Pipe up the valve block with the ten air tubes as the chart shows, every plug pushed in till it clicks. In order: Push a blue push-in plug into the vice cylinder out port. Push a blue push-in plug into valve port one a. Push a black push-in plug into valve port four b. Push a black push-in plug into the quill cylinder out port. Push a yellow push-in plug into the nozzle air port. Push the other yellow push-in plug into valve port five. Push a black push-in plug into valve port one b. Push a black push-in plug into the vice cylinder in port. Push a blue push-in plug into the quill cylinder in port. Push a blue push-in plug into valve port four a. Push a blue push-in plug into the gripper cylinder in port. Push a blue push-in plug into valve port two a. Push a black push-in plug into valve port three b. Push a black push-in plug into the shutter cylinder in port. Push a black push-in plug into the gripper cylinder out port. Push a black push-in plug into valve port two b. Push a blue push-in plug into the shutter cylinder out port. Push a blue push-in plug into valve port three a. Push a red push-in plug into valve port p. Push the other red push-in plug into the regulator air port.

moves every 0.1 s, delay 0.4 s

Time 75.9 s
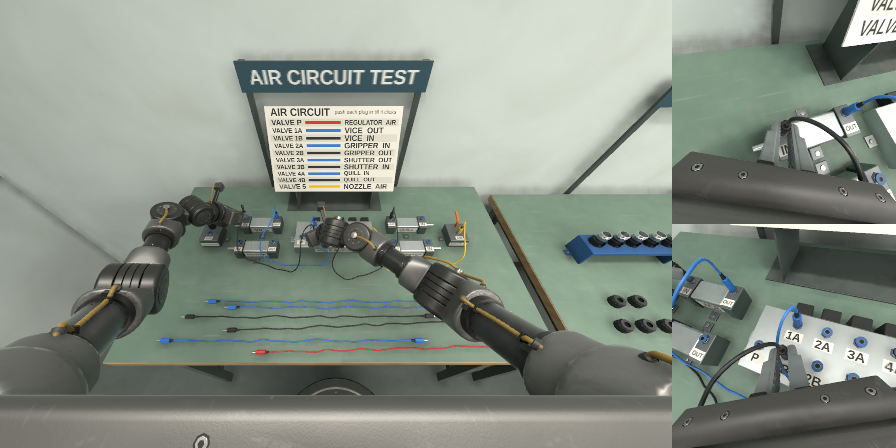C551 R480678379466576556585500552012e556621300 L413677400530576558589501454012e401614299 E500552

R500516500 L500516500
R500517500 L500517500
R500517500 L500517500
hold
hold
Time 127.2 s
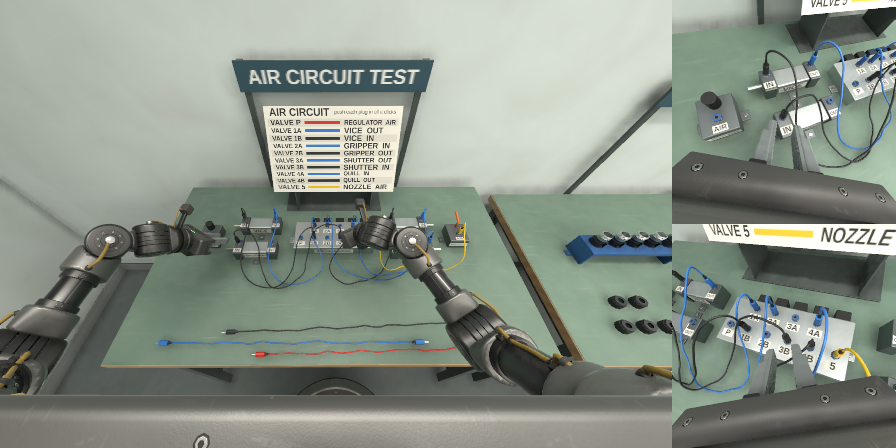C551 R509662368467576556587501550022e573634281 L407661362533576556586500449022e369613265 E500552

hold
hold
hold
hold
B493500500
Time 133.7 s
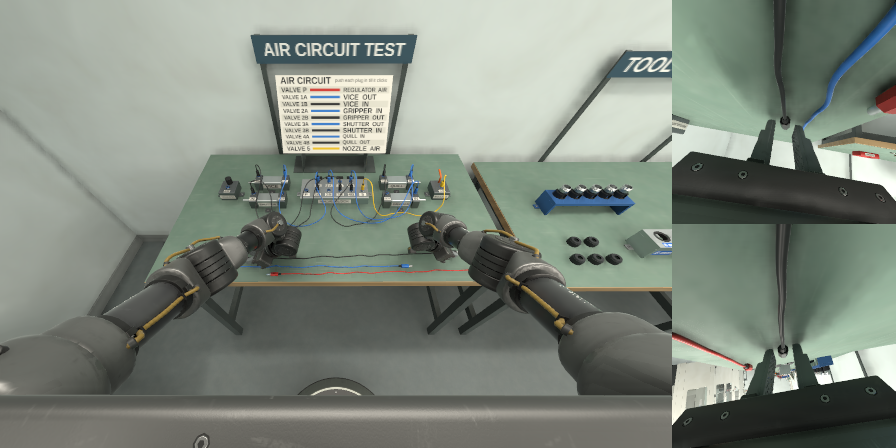C551 R608692369576564515481500598025e583608309 L421691361424564511485500401025e433612308 E500552

hold
L500501501500500500476
hold
hold
hold
hold
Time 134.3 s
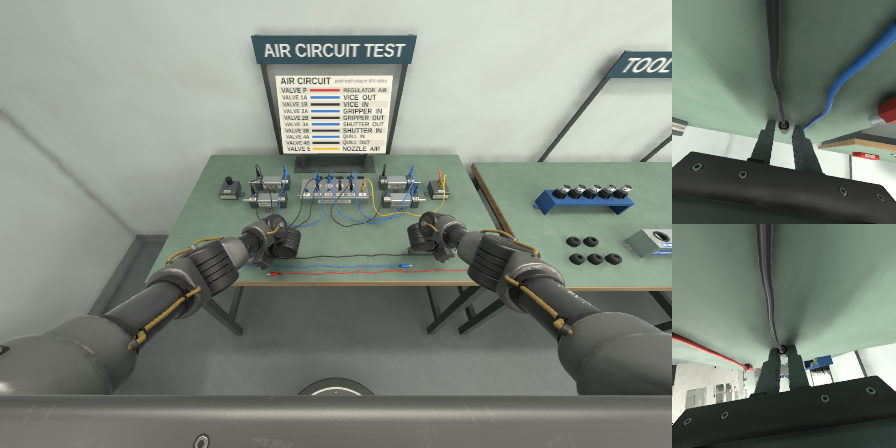C551 R608692369576564515480500598012e583608309 L421692361424564511485500401025e434612308 E500552

hold
R500496501500499501500 L501496500500500499500
R499489502501499502500 L503488503501499499500
R499476507506499506500 L506474513505496497500
R498465512511500512500 L511463523510493494500
R498456518517500520500 L517454533517488488500
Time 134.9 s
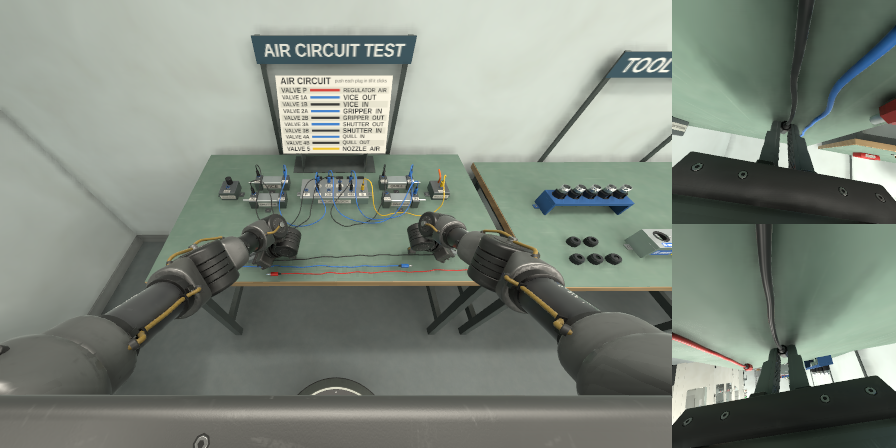C551 R608692369576564515480500598012e583608309 L421692362424564511485500401012e434612308 E500552

R496453521521501527500 L523451540522484484500
R489453519522503532500e556483478 L531452542525482479500
R480457514521505536500 L539457538526483475500
R468463507519508539500 L546463530526484471500
R460469501515511540500 L551469521524484468500
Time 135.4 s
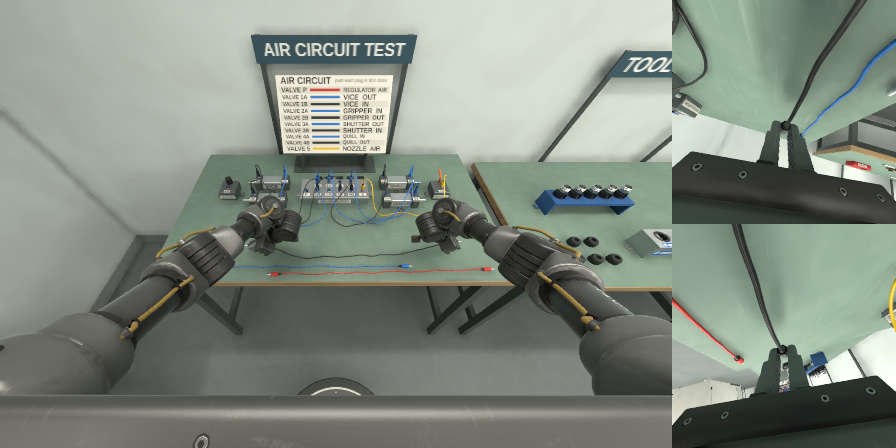C552 R607679373564572526480483597012e600604306 L426679370430570513495514401012e431608311 E500552

R451475495511514541500 L557477510522485466500
R446481492508517542500 L561483503520487463500
R441487490504519541500 L565489495517488461500
R438489490501520541500 L566492489514489460500
R438491492497521539500e483522494 L565495484511491460500
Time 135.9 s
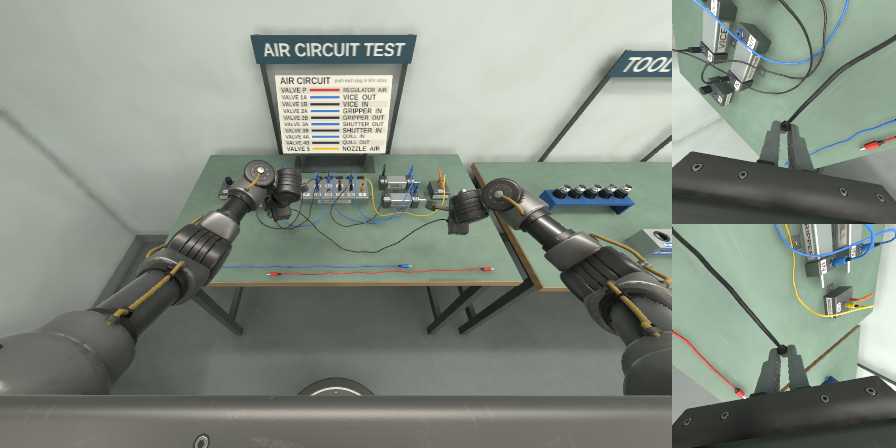C552 R595659379519585549514448584012e620601294 L446658387459586530539546420012e431607312 E500552

R444492494494520535500 L559497483508492463500
R456493497493516526500 L546498485505495470500
R471496499495511517500 L531499489502497479500
R486498501497505509500 L516500494501499489500
R495500500
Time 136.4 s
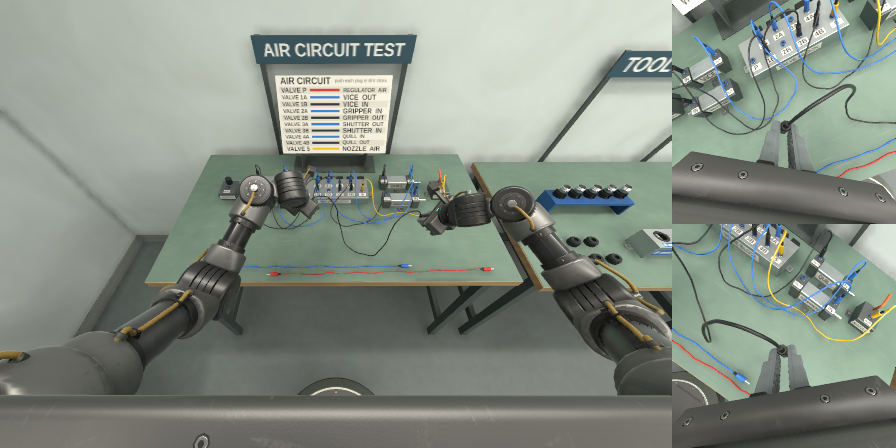C551 R566652375478580555570473566012e617611287 L477651385509586551580524445012e434622299 E500552

hold
hold
hold
hold
hold
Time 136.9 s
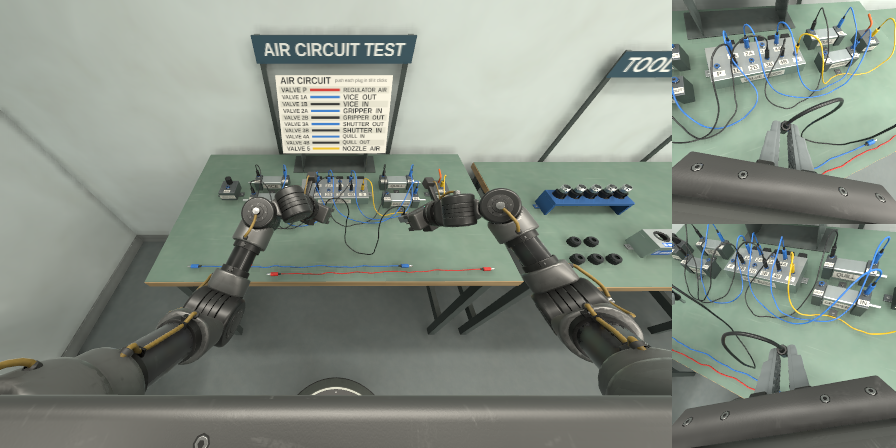C552 R553650374465577554584500554012e611615288 L492650380532577556587500450012e436629290 E500552

L500501499
hold
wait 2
B503500500
B512500500
B525500500
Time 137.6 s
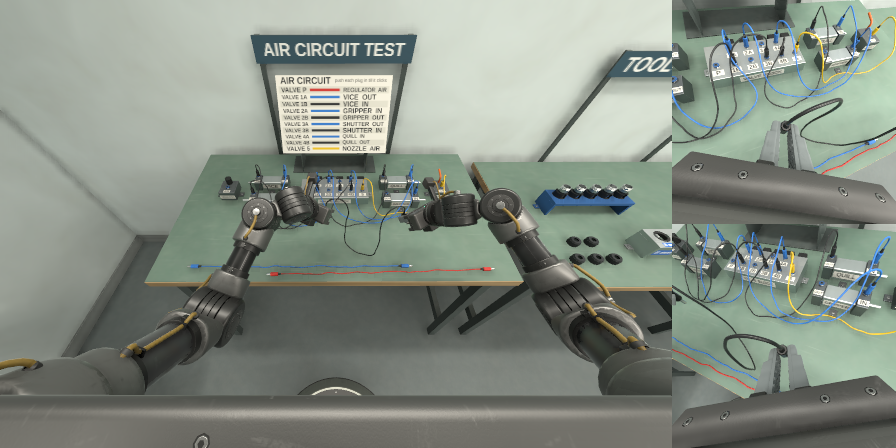C552 R553650374465577554584500554012e611615288 L492651380532577556587500450012e436629290 E500552

B538500501
B548500501
B555500501
B560500501
L500499499 B562500501
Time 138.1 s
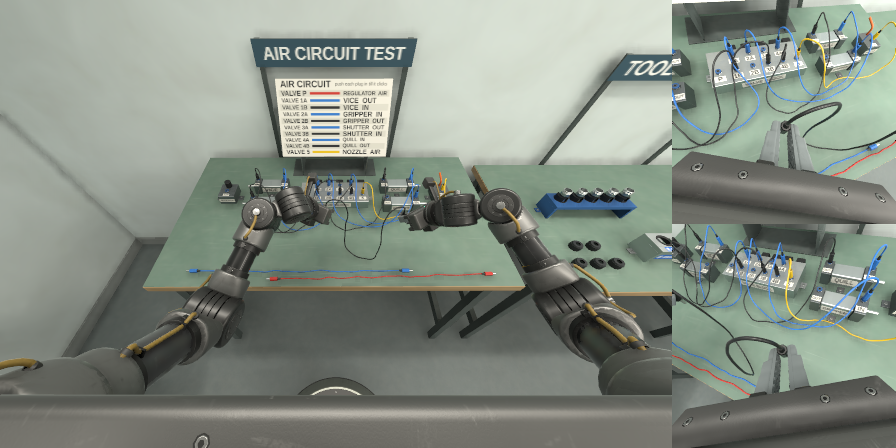C551 R553649375465576554584499554012e611615290 L492650381532576556587500450012e436629292 E500552

B559500501
B556500501
B549500501
B538500501
B526500501
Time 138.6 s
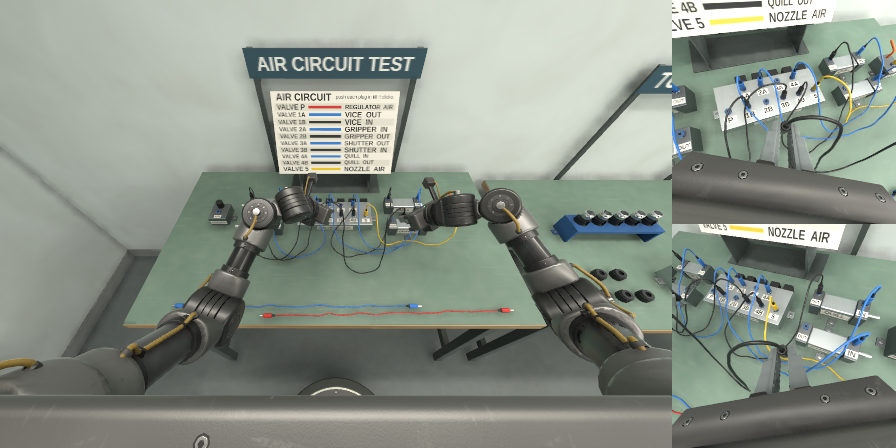C552 R553650374465577554584500554012e611615284 L492651380532577556587500450012e436629287 E500552

B513500500
hold
R500497496501501500500
hold
hold
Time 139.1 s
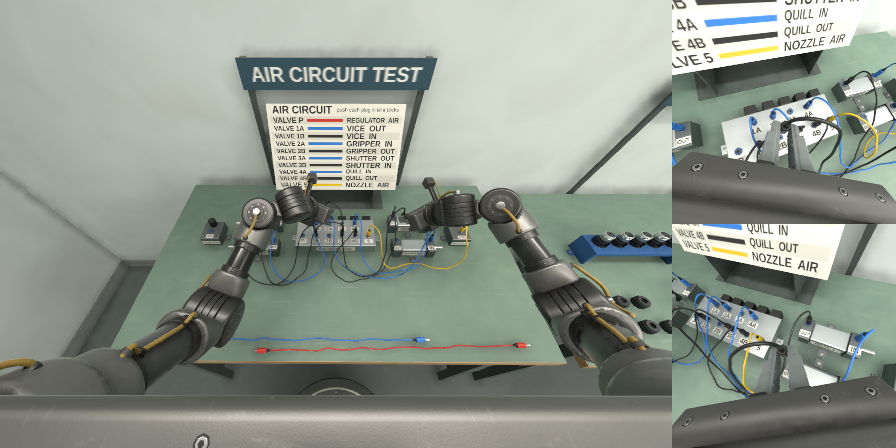C552 R553651373465577553584500554012e611615286 L492652379532577555587500450012e436629288 E500552

hold
hold
hold
hold
hold
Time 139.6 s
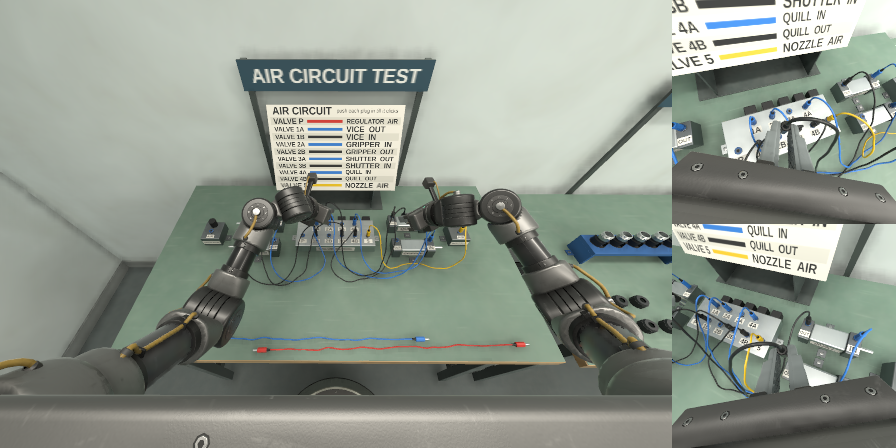C552 R553650374466577554584500554012e611615287 L492651380532577556587500450012e436629290 E500552

hold
R500511501 L498512501
R500524500 L495526500
R499538499 L491541499
R499544499 L490548499
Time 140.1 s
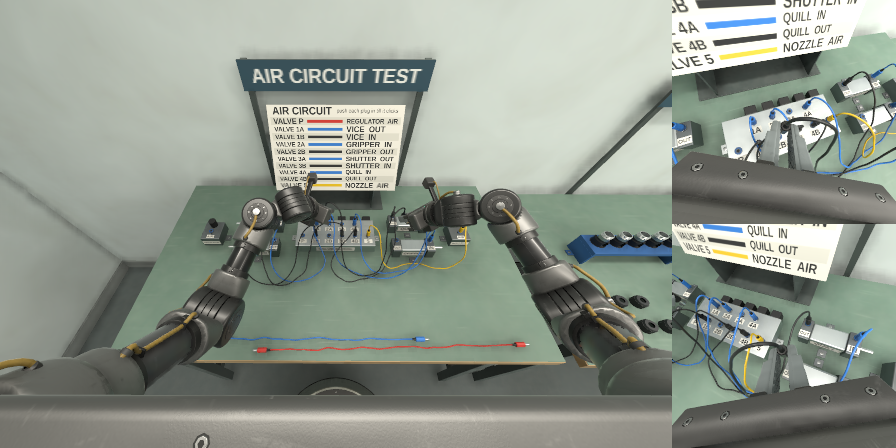C551 R553650374466577554584499554012e611615288 L492651380532577556587500450012e436629290 E500552

R499541499 L491545500
R500532499 L493535500
R500518499 L496519500
R501507499
hold
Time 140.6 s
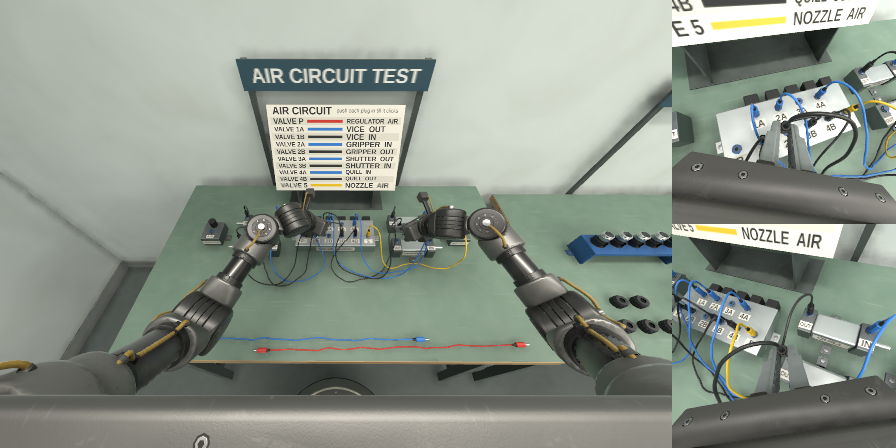C551 R553666374466577554584500554012e609620283 L488668380532577555587500450012e430630288 E500552

hold
hold
hold
hold
R499499501
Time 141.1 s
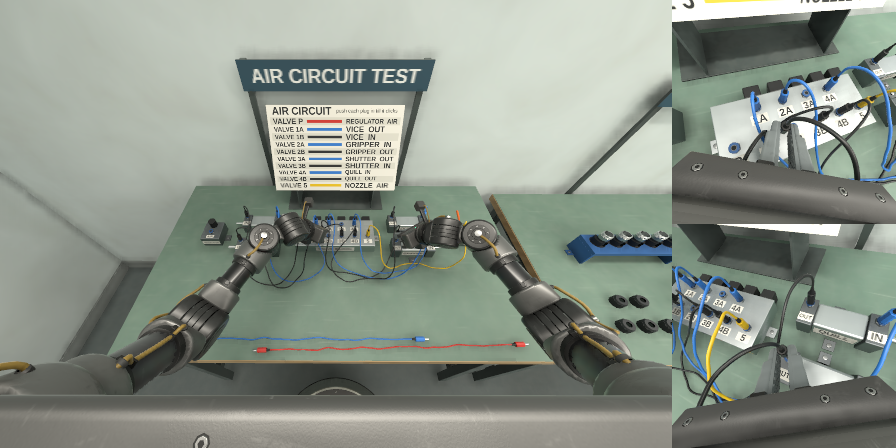C551 R553672374466577554584500554012e607623281 L487674380532576556586500450012e427631286 E500552

hold
hold
hold
hold
hold
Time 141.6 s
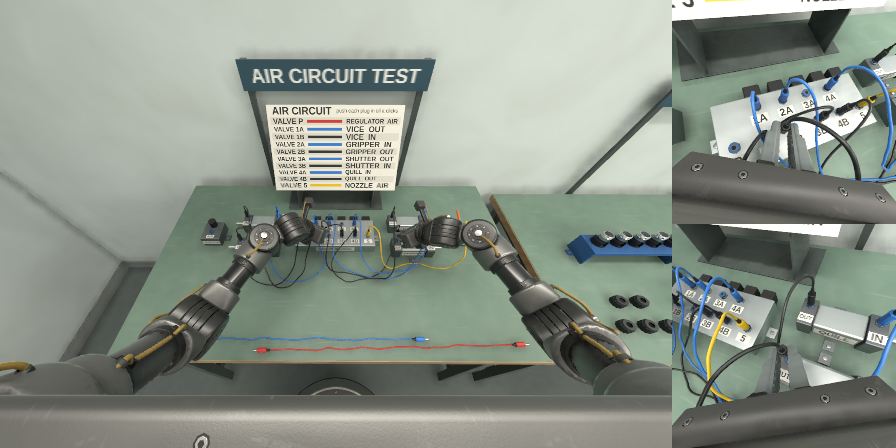C551 R553672374466577555584500554012e607623281 L487674380532576556586500450012e427631286 E500552

L499502501
R502502499 L507504500
R504503498 L514505500
R504504499 L515503500
R502503499 L510500500
R500504499 L505500500
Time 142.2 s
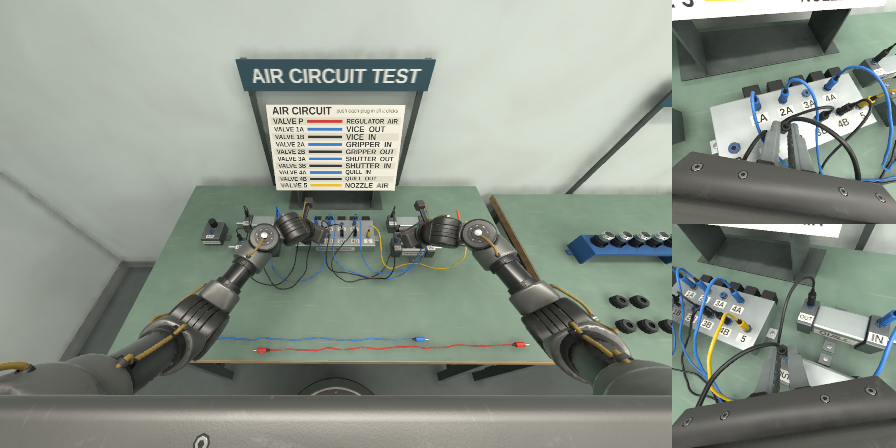C551 R553672374466577554584500554012e607623281 L488675380532576556586500450012e427631286 E500552

R499504499 L501501500
R499507500 L500505500
R500510500 L500508500
R501508500 L500509499
hold
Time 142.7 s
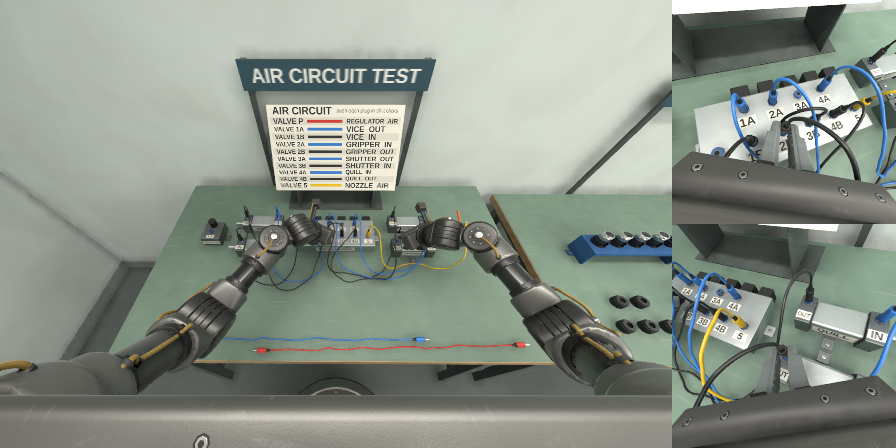C551 R554674374466577554584500554012e608623280 L493676380532577556587500450012e431631287 E500552

hold
hold
hold
hold
hold
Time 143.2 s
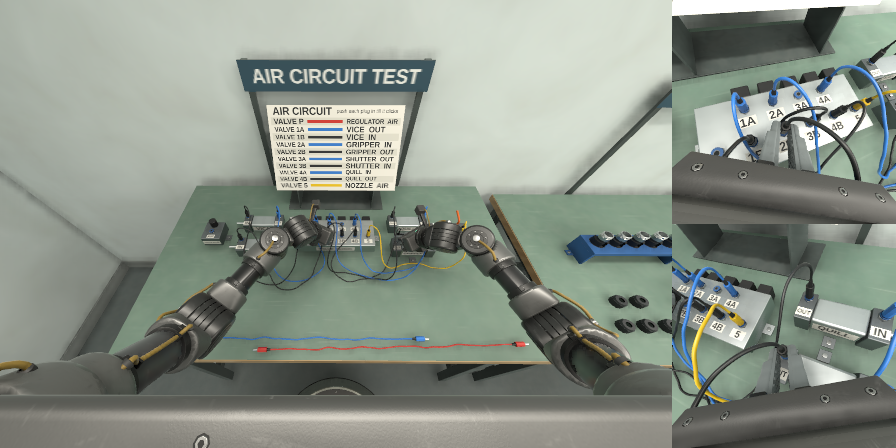C551 R554676374466576555584499553012e607624280 L493676381532576557587501450012e431631287 E500552

L500508500
L501507499
L500506499
L500505499
hold
L499505499
hold
L499505500
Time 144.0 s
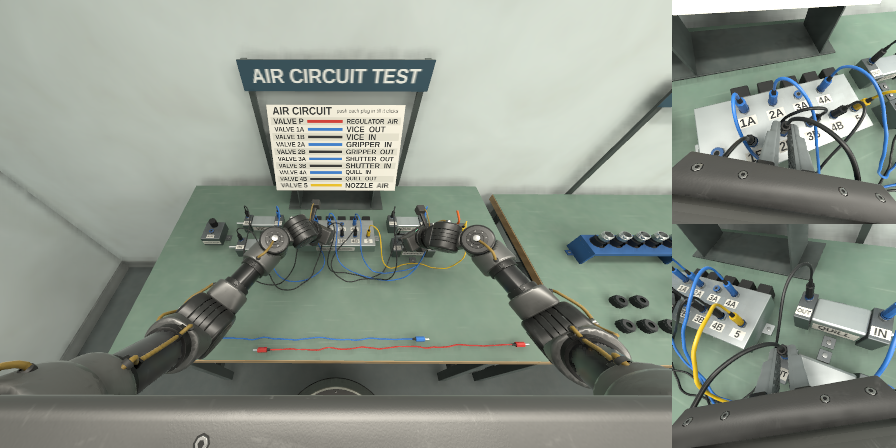C551 R555676374466576555584499554012e608624280 L493676380532576557587501450012e431631287 E500552

L500505500
hold
L501505500
hold
L501505499
L502505499
L502505498
L501505497
hold
L500505497
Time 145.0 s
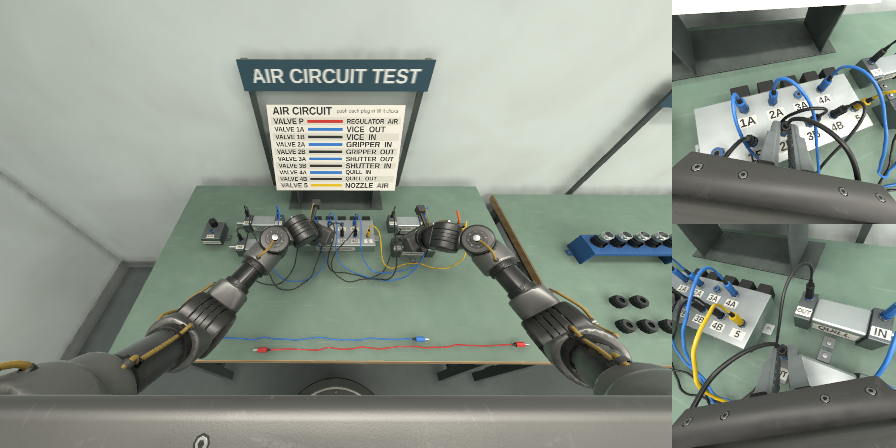C551 R555676374466576555584499554012e608624280 L493676380532576557587501450012e431631287 E500552

L499504499
L499504500
L499505500
hold
L499504499
